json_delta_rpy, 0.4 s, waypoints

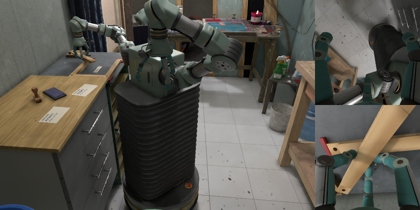R 156 -688 979, -1 -2 -100, 99 14 -1, 32, tips 0 -33 146, 15 12 144, -15 12 144. L 273 358 1211, 0 0 -100, 68 -74 0, 142, tips 0 82 147, 71 -41 147, -71 -41 147. Base. Camera 806 1034 1599, -52 -68 -51, -79 62 -2

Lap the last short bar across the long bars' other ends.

{"right": {"position": {"x": -102.8, "y": 29.3, "z": 0.5}, "rotation": {"roll": -1.0, "pitch": 2.5, "yaw": 25.7}, "grip": 0.13, "thumb": {"thumb_x": 0.0, "thumb_y": 9.0, "thumb_z": -2.6}, "index": {"index_x": -2.8, "index_y": -4.8, "index_z": -1.6}, "middle": {"middle_x": 2.8, "middle_y": -4.9, "middle_z": -1.6}}, "left": {"position": {"x": 0.4, "y": 0.2, "z": 0.1}}, "base": {"forward": 0.1, "left": 0.1, "turn_left": 0.0}}
